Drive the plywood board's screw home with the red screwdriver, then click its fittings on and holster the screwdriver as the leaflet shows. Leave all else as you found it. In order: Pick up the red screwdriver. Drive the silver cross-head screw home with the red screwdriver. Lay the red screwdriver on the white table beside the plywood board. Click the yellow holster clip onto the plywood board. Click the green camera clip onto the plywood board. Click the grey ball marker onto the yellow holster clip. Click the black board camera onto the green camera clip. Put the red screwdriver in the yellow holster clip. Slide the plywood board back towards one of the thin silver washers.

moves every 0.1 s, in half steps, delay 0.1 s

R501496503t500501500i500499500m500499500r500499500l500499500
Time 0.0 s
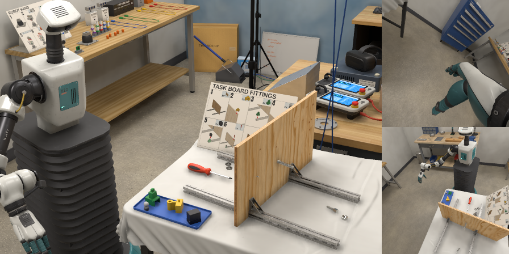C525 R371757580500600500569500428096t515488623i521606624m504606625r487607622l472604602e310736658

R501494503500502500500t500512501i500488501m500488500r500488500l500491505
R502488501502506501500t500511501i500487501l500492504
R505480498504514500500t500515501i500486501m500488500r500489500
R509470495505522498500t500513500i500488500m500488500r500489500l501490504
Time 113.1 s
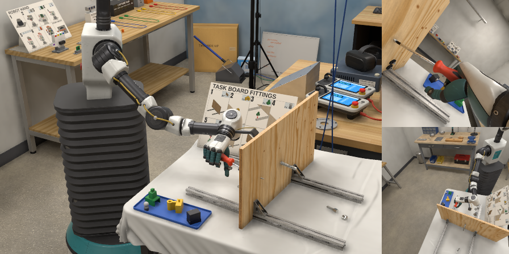C525 R510742667476589461461454420000t553518620i518527589m506534567r490533560l476537553e458720739

R504498511527510484500r501506501
R505498509526508483500
R506498510526508482500
R506496510526510482500r501503496
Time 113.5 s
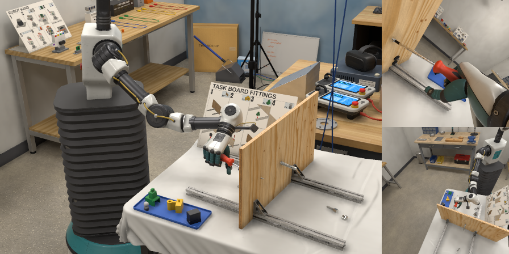C525 R511743670483596476453471417000t553518620i518527589m506534568r491535563l476537553e459717737

R506494510526510482500
R506494510526510483500
R506494510526508483500
R506494507526510482500
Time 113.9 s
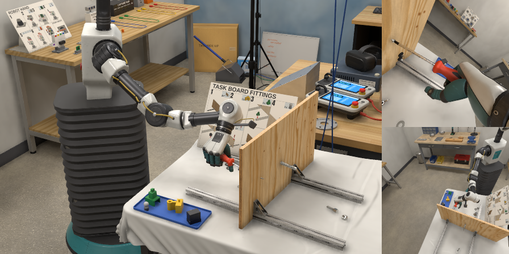C525 R514744673497600495445494417000t553518620i518527589m506535568r491535563l476537553e459714734

R506492507526510482500r499503495
R506492507526510482500r498502494
R507490508526508482500r498501492
R506492507526510482500r498501492
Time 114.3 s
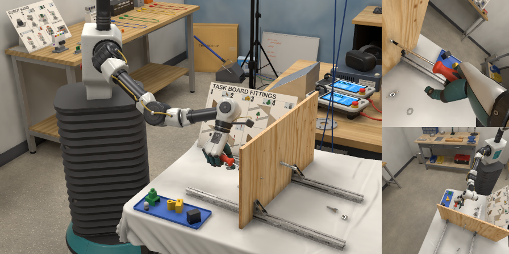C525 R515744675508599509440512420000t553518620i518527589m506535568r491535563l476537553e458711730

R506492507528510482500r500502492
R506490507529510481500r501502493
R506488507529508481500
R504488506527508480500
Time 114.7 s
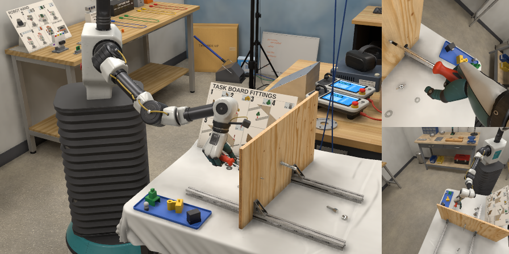C525 R517743677521595524439531428000t553518620i518527588m505534568r489534561l476537553e455709725

R504490506526510482500
R505490504526510482500
R505488504529510481500
R505486504527510480500r501504499
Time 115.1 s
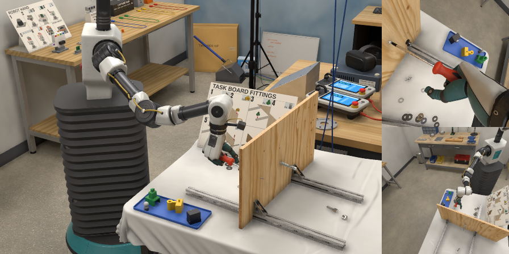C525 R519741679534586537440550438000t553518620i518527588m506534568r490534560l476537553e450706719

R504486502527510480500r501505500
R504488502526508482500r502506501
R504486502526508482500
R504486502526510482500
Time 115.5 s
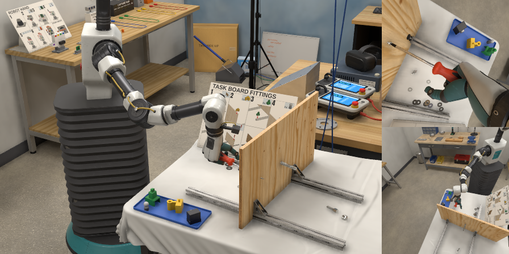C525 R521739680549572549445569453000t553518620i518527588m505534568r490535562l476537552e444703714

R502486501526510482500r501503496
R503486499526510482500
R501486498526508482500
R501486498526510482500
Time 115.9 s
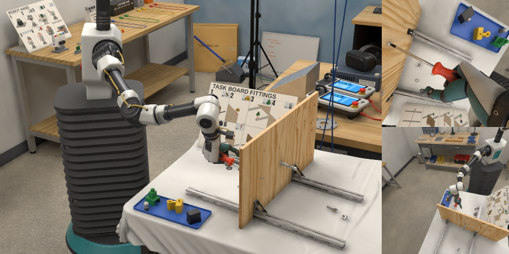C525 R523736682560556557453583469000t553518620i518527588m505534568r491535563l476537552e438699709

R501488498526510483500
R501488498527510484500
R501486498526510483500r498503496
R501486498526510482500r497502495
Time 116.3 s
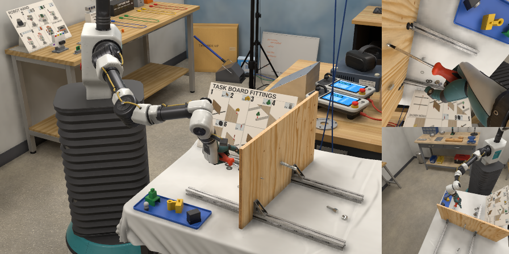C525 R525733682570538561462592486000t553518620i518527588m505534568r491535562l476537552e434696705

R500486496526508482500i500500498r497502494
R499486497526508482500i500500497
R499484497526510482500r501502494
R499486497524508483500r503503494
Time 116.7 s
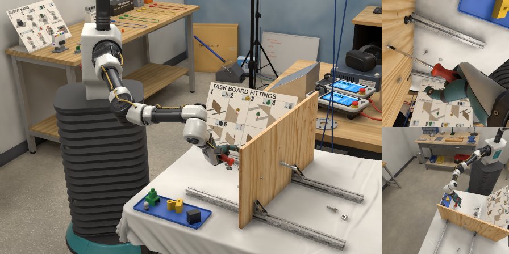C525 R526730682577518561474597504000t553518620i518527587m505534568r488534561l476537552e430693703

R497484496518506480500
R497486496509506480500
R497490496504504486500r500504498
hold
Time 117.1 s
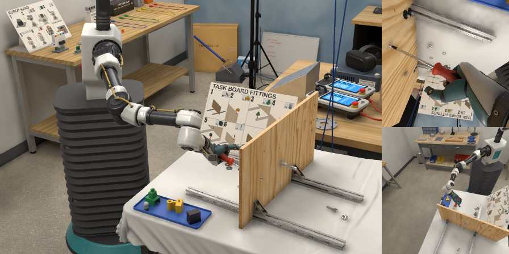C525 R526728681581501559487598516000t553518620i518527586m505534568r491534561l476537552e427691701

Rr499504498
R497496501
Rr500503495
Rr501502493
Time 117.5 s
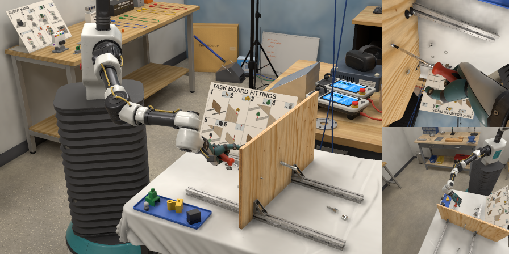C525 R526727681581498558490598517000t553518620i518527586m505535569r490535563l476537553e426690701

hold
R496498500491498505500
R495504502476494513500
R492512503459488525500
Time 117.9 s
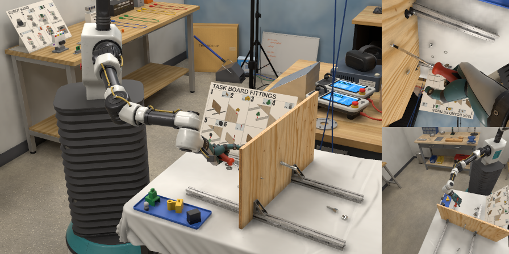C525 R526727681581498558489598517000t553518620i518527586m505534568r490534562l476537553e426690701

R490518502444484538500
R490522502438484546500
R490522498436484547500
R487520494436486547500
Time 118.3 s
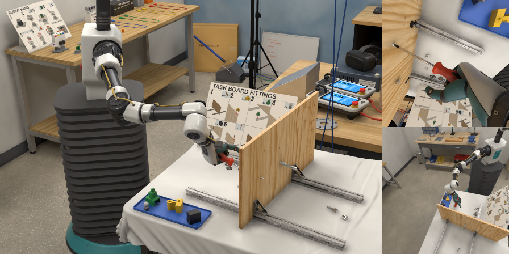C525 R525732681574528561472595490000t553518620i518527586m506534568r491534561l476537553e428692702

R486518491436486547500
R485516489436486547500
R484514488438486546500
R483510485438484546500
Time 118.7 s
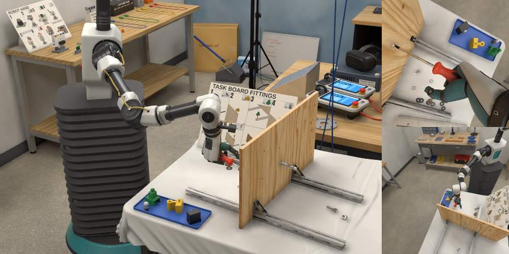C525 R521739679550574545448567447000t553518620i518527586m505534568r491534561l476537552e441703712

R481508484438484546500
R481506484437484548500
R479502479435484549500
R477498478431484551500
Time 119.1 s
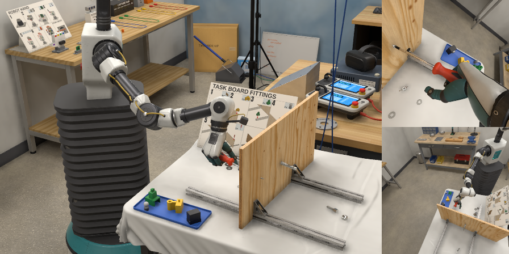C525 R517742675521597515441525423000t553518620i518527586m505534568r491534561l476537553e453712725

R477494474425482555500
R477490474422480558500
R480484473418478561500
R482478474418478561500
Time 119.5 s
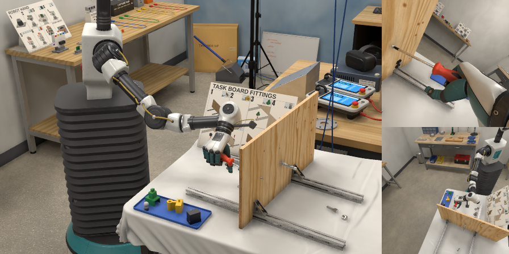C525 R512742668488595471452469418000t553518620i518527586m505534568r491534561l476537552e457718737

R484472477418478561500
R486470478418478561500
R490472484429480552500
R494474488444484540500
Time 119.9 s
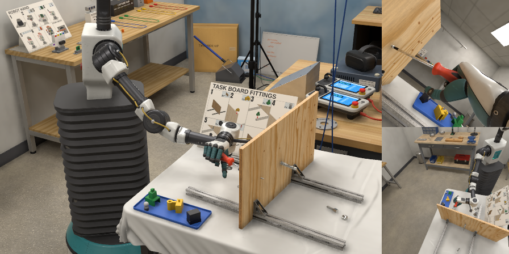C525 R509738662466563430481423439000t553518620i518527586m505534568r491534561l476537552e454725740

R498482495467490527500
R499492497488494516500
R500500500504498511500r499504498
R500504500510502507500r499504499
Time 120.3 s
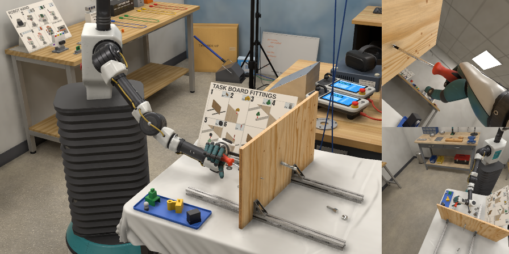C525 R508733659461528412507406467000t553518620i518527586m505534568r491534561l476537553e451726739

R501506503518504500500
R500510504524508491500r500504497
R502512505527510484500r501503496
R501512507528512482500r501502494
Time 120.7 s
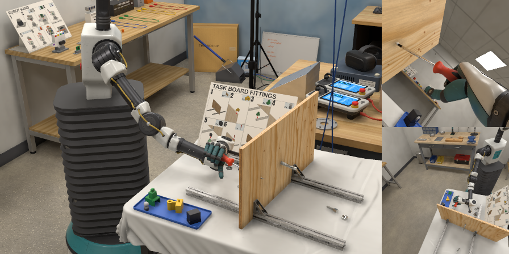C525 R508734660461534415508409460000t553518620i518528587m505535569r490535563l476537553e451727739

R503510508530512483500
R503510508530512483500
R503508508530512483500
R503510508530512483500
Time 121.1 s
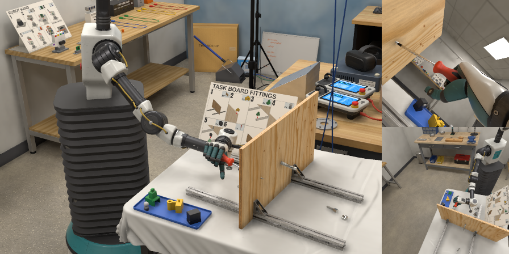C525 R508737661462552424494416446000t553518620i518528587m505535568r491534562l476537553e453725740

R505508509530512483500
R505508509530512483500
R506508510530512483500
R506508510530512483500
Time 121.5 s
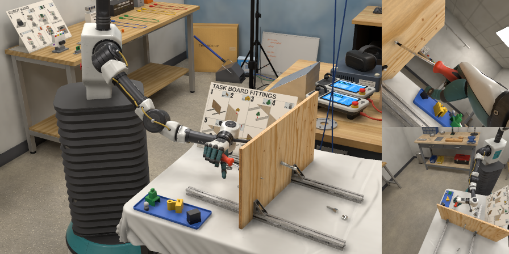C525 R508739663465568436481428434000t553518620i518528587m506535568r491534562l476537553e455723740

R506506510530512483500
R506504510530510483500r499504498
R508504511530510483500r499504499
R508504511530510483500r498505499
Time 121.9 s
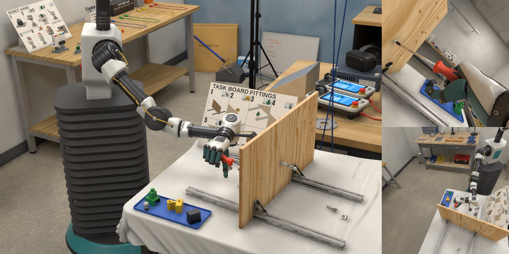C525 R509741665471582451468444424000t553518620i518528586m506534567r491534561l476537553e457721740

R508504511529512485500
R508502511529510485500r499504498
R509502513529510485500r501504497
R509500513528510482500
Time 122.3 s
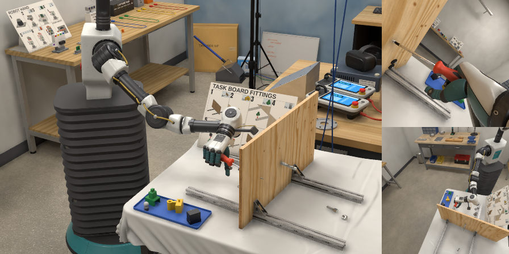C525 R511743668480592467457462418000t553518620i518527586m505534567r489535562l476537553e459718738

R509500513529510485500
R510500511529510485500
R510498511530510483500
R510498511528510482500
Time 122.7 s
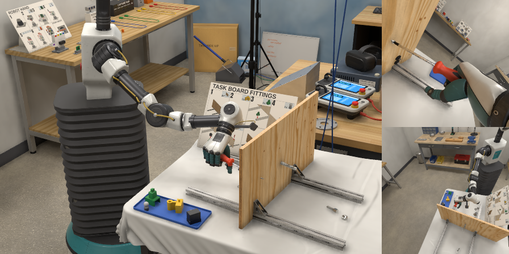C525 R512743670489598482449479416000t553518620i518527586m505534568r490535563l476537553e460715736

R510496511528508482500
R510496511528508482500
R510496511531508481500
R510494511531510481500
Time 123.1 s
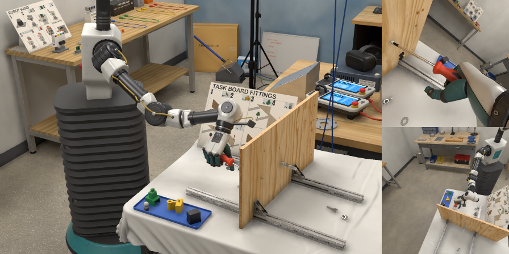C525 R514744673502600500443501418000t553518620i518527586m505535568r490535563l476537553e459713732

R510494511531510481500
R511492510530508483500
R511492510531508481500r500502493
R509490509531508481500r500501491
